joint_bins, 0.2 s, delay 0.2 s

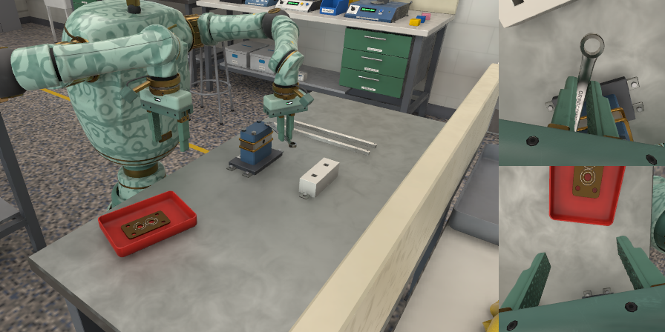R joints 121 53 -99 112 -112 115 -72, 452 -241 211, 0 0 -100, -100 -4 0, 74. L joints 110 16 -103 76 131 -100 56, 563 81 126, 2 3 -100, -55 -84 -4, 12. Torso joints 290. Base. Camera 1072 -791 629, -50 69 -51, 81 59 0

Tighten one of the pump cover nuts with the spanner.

128 128 128 128 128 128 128 171 129 128 128 130 128 129 130 1 128 128 128 128
